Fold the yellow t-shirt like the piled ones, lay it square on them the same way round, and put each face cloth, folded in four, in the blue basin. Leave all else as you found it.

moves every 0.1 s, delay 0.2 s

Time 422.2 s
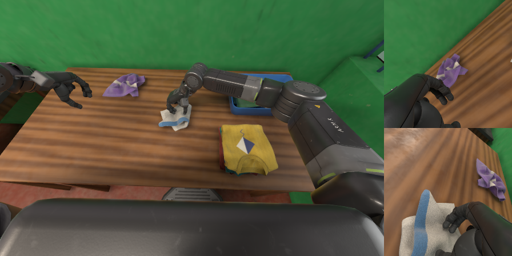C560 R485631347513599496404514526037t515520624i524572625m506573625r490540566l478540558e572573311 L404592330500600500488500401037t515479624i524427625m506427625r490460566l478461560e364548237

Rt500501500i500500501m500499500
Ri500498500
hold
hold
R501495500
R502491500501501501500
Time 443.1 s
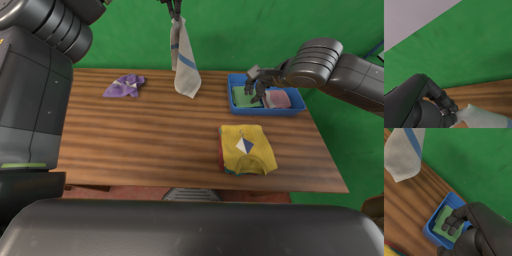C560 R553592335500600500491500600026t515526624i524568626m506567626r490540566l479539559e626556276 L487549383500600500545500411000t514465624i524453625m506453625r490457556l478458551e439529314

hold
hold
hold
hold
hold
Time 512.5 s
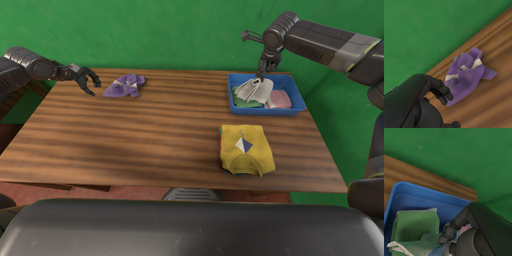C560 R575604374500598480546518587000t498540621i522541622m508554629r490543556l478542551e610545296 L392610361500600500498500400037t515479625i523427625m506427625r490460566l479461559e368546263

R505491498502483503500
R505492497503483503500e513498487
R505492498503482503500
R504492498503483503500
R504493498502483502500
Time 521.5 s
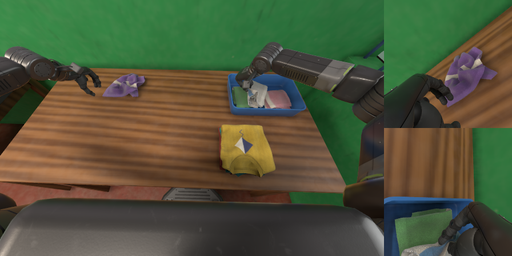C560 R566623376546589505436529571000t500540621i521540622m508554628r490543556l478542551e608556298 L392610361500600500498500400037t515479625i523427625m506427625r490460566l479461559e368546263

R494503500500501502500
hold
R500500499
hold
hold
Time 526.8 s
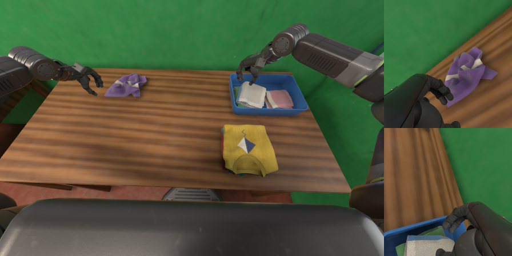C560 R562607373518598500436512576035t515522624i524572625m507572625r490540566l479540559e613553292 L395610361500600500498500400037t515479625i523427625m506427625r490460566l479461559e368546264

L511498499 B500509500
L512499499 B500510500
L512499499 B500511500
L513499499e502495506 B500511500
L514499498 B500512500
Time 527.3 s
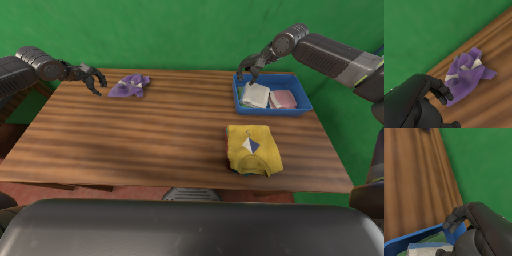C560 R562607373518598500436512576035t515522624i524572625m507572625r490540566l479540559e613553292 L400610361500600500498500400037t515479625i523427625m506427625r490460566l479461559e368546265

L515498498 B500513500
L515499498 B500513500
L515499499 B501513500
L516498499 B501514500
L517498499 B500515500
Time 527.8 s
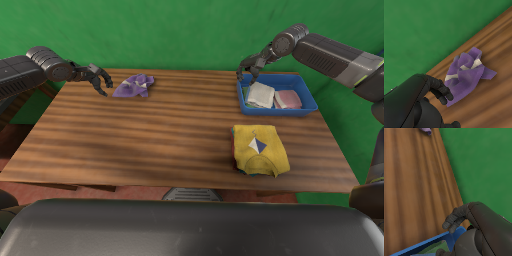C560 R562607373518598500436512576035t515522624i524572625m507572625r490540566l479540559e613553292 L407610361500600500498500400037t515479625i523427625m506427625r490460566l479461559e370545268

L518499498 B500516500
L518499498 B500516500
L517499498 B500516499
L519499499 B500516499
L519499499 B500516500
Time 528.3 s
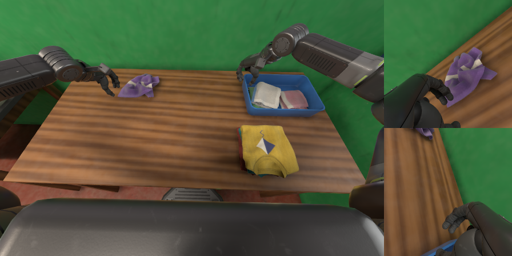C560 R562607373518598500436512576035t515522624i524572625m507572625r490540566l479540559e614553292 L414610361500600500498500400037t515479625i523427625m506427625r490460566l479461559e372545271

L520499499 B500517501
L519498498 B500517500
L518498498e506495510 B500517500
L519499498 B500517500
L520499499 B500517500
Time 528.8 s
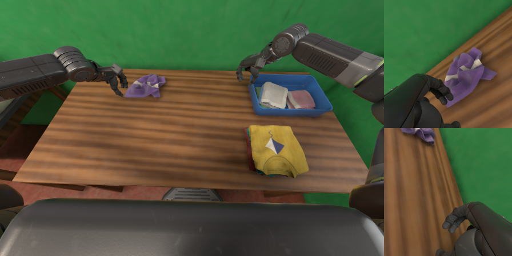C560 R562607373518598500436512576035t515522624i524572625m507572625r490540566l479540559e613553292 L425610360500600500498500400037t515479625i523427625m506427625r490460566l479461559e374544276

L520499498 B500518499
L520499498 B500518500
L519498499 B501517500
L519499499 B501517500
L520499499 B500517500
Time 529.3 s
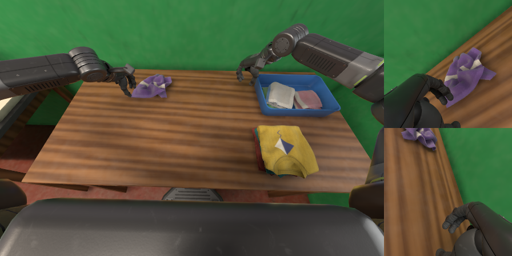C560 R562607373518598500436512576035t515522624i524572625m507572625r490540566l479540559e613553292 L434610360500600500498500400037t515479625i523427625m506427625r490460566l479461559e377543282

L519499498 B500517500
L518499497 B500516500
L518499498e509496511 B500516500
L518499499 B500516500
L518498499 B500516500
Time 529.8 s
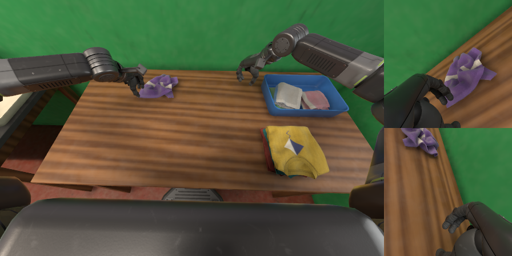C560 R562607373518598500436512576035t515522624i524572625m507572625r490540566l479540559e613553292 L443610360500600500498500400037t515479625i523427625m506427625r490460566l479461559e382543287

L517498499 B500515499
L516499498 B500514500
L515499498 B500514500
L515499498 B500513500
L514499499 B500513500
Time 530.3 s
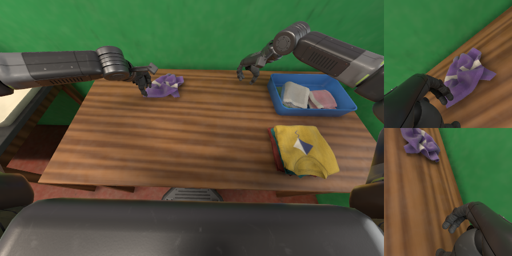C560 R562606373518598500436512576035t515522624i524572625m507572625r490540566l479540559e613553292 L452609359500600500498500400037t515479625i523427625m506427625r490460566l479461559e386541292

L514499499 B500513500
L513499499 B501512500
L512499498 B501510500
L512499499 B500510500
L511499499 B500510500
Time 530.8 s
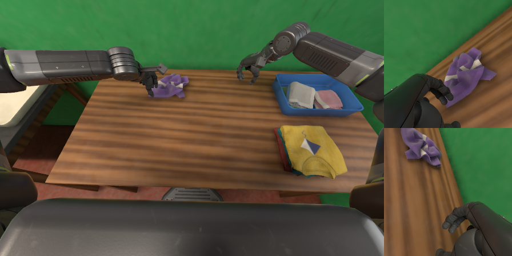C560 R562606373518598500436512576035t515522624i524572625m507572625r490540566l479540559e614553292 L459609359500600500498500400037t515479625i523427625m506427625r490460566l479461559e391541296

L510498498e508497506 B500509500
L508499498e507496505 B500508500
L508499499 B500507500
L507500499 B500506500
L506499499 B500505500
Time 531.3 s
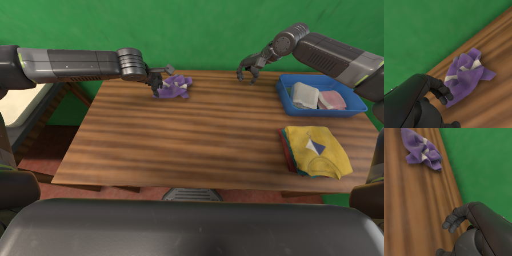C560 R562607373518598500436512576035t515522624i524572625m507572625r490540566l479540559e614553292 L464610359500600500498500400037t515479625i523427625m506427625r490460566l479461559e394541299

L505498499 B500505500
L504499499 B500504500
L503499499 B500503500
L502499499
B500501500
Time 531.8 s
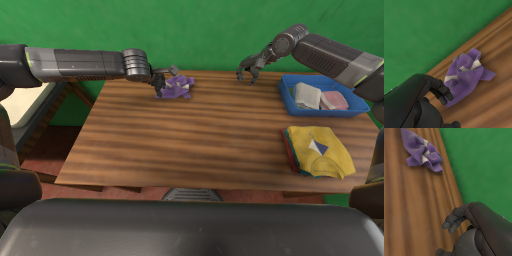C560 R562607373518598500436512576035t515522624i524572625m507572625r490540566l479540559e614553292 L466610359500600500498500400037t515479625i523427625m506427625r490460566l479461559e396541300

L501499499
hold
hold
R496499497500502501500t500501500i500499500 L497502503t500498500i500501500m500502500
R493499495501504501500t500504500i500496500m500496500 L494506507t500495500i500504500m500505500
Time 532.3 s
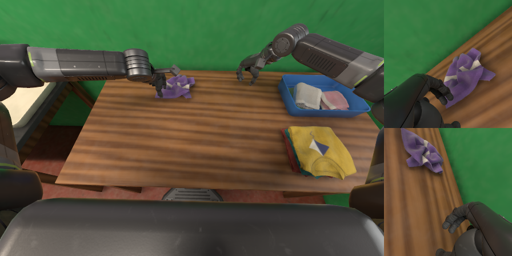C560 R562607373518598500436512576035t515522624i524572625m507572625r490540566l479540559e614553292 L467610359500600500498500400037t515479625i523427625m506427625r490460566l479461559e396541301

R488499493501507502500 L491511513m500505500
R485499492502509503500t500500501i500499500m500499500 L489514516i500504500
R482499489502511503500t500507499i500497500m499497500r500500499 L487517519t500493499i500503500m500503499r500500499
R481499487502512503500t500501500i500499500m500499500r500499500 L487518520t500499500i500501500m500501500r500499500
R480499487501513504500t500507498i500496499m500497499r500500499 L488517519t500501500i500501500
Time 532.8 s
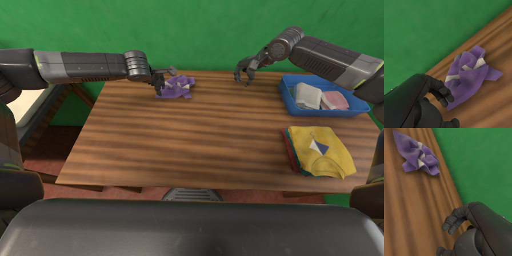C560 R556607370514599500445508583029t515525624i524568625m507569625r490540566l479540559e614553291 L462616366500600500498500400026t515473624i523432625m506432625r490460566l479461559e396545301

R480499486501513504500t500498500i500501500m500500501r500500501 L489516517
R479500485501514504500m500500501 L490515516501500500500
R479501485502515504500i500502501 L491515515502500500500e504507503
R479502484501515504500t500498501 L492514514503500500500r500501500e506507504
R480503484501515504500 L493513512503500500500
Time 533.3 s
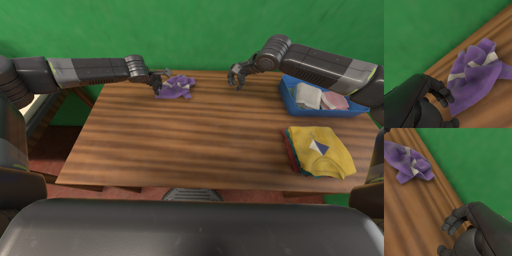C560 R545608363507600500466503594026t515527624i524568625m506568626r490540566l479540559e613554292 L457625375500600501498501400026t515474624i523433625m506433625r490459566l479461559e398550302

R482503485501514504500 L494512510
R483504485500513503500 L496511508502500500500
R487502488500510503500 L498507505502500500500
R491501491500508502500 L499504503
R495500495e496498504 L499501501
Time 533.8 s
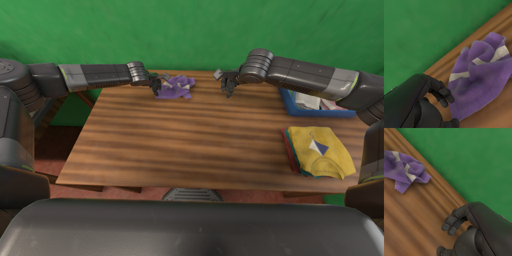C560 R537610357501600500488500599027t515526625i524568626m506567626r490540566l479540559e610557295 L455631381500600504498504400027t515474624i523433625m506433625r490460566l479461559e400554303

hold
hold
L500499499
hold
hold
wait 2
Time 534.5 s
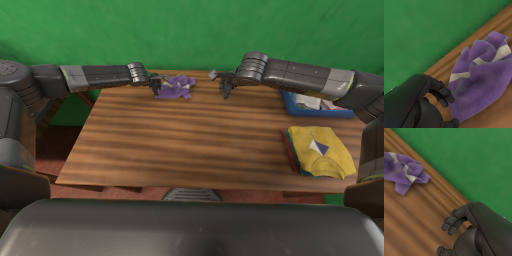C560 R535610356500600500491500600027t515526625i524568626m506567626r490540566l479540559e609556296 L454632381500600505498505400027t515474624i523433625m506433625r490460566l479461559e400554303

L500499500
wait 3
L500501499501500500500
L500504499
L500508499500501500500
L501511499500502500500
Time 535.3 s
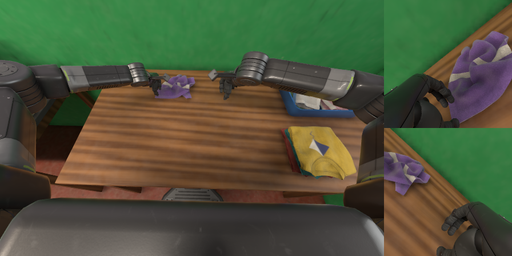C560 R535610356500600500491500600027t515526625i524568626m506567626r490540566l479540559e609556296 L454633381500600505498505400027t515474624i523433625m506433625r490460566l479461559e400555303

L502513499500503500500
L502513499500503500500
L500510499500502500500
L500506499500502500500
L500503499
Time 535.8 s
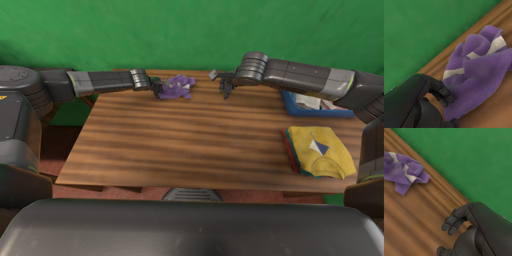C560 R535610356500600500491500600027t515526625i524568626m506567626r490540566l479540559e609556296 L455639381500600505494505400027t515474624i523433625m506433625r490460566l479461559e401558304

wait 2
Lt500497500i500502500m500502500
Lt500495500i500504500m500505500
Lt500495500i500504500
Lt500495500i500505500m500505500
Lt500496500i500505500m500505500
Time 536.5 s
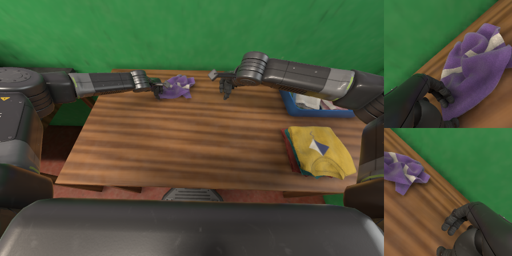C560 R535610356500600500491500600027t515526625i524568626m506567626r490540566l479540559e609556296 L455639381500600505493505400021t515471624i523435625m506436625r490460566l479461559e401559304

Lt500496500i500505500m500505500
Lt500496500i500505500m500505500
Lt500495500i500505500m500505500
Lt500495500i500505500m500505500
Lt500495500i500506500m500505500
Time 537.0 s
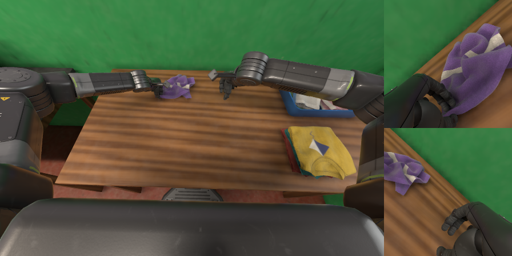C560 R535610356500600500491500600027t515526625i524568626m506567626r490540566l479540559e609556296 L455639382500600505493505400008t515465625i523442626m506443625r490460566l479461559e401559304

Lt500495500i500506500m500505500
Lt500493499i500507499m500505500
L500501498t500494499i500508498m500506499
Lt500495499i499504499m500503499
L500502498500500500500t501481494i497509497m499508496r500499499l500500499
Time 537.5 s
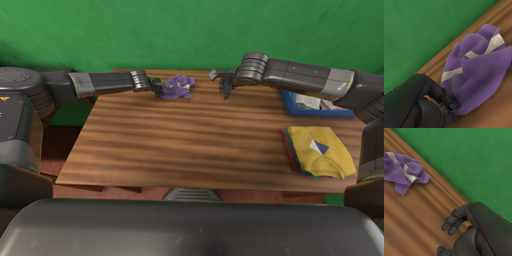C560 R535610356500600500491500600027t515526625i524568626m506567626r490540566l479540559e609556296 L455639382500600505493505400001t515463626i525447626m507447626r490460566l479461559e401559304

Lt503468487i495515494m498514492r500500497l500500497
Lt505460479i494520491m497518489
Lt505460479m498519489r500500497
Li493516492r500500497l501499498
Lt506462480i494517492l501499498
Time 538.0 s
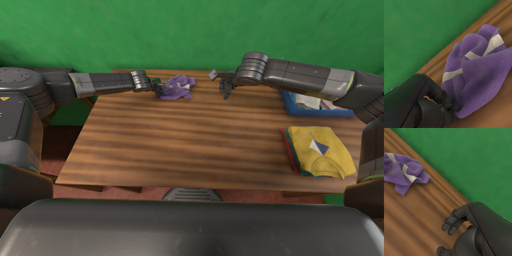C560 R535610356500600500491500600027t515526625i524568626m506567626r490540566l479540559e609556296 L455639382500600506493506400000t514461625i525452625m506448626r490460563l479461557e401559304

R500499499 Lr500500497l501499498
Lr500500497l500500498
Ll500500498
L499500498r500499497l500500498e501497501
L499497498499500500500l500499498
L498492497498500500500
